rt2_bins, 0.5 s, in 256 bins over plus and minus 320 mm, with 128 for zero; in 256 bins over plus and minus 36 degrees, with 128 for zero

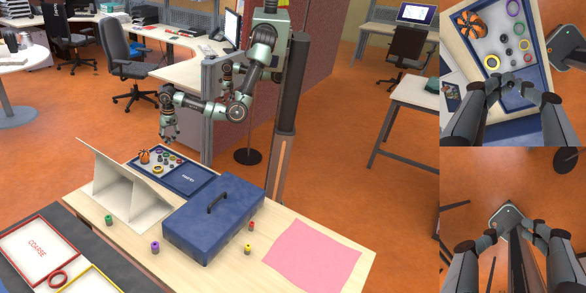R 254 -241 121, -3 -4 -100, -65 -76 5, 29, tips 0 -23 146, 12 23 147, -12 23 147. L 469 375 167, 0 1 -100, -80 -60 -1, 2, tips 0 11 145, 12 -8 147, -12 -8 147. Base. Camera 92 1593 966, 9 -83 -55, -99 -13 4

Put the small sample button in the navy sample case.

0 128 129 128 128 128 128 196 128 128 128 128 128 128 128 128 128 128 129 128 128 128 128 255 128 128 128 128 128 128 128 128 128 127 127 126
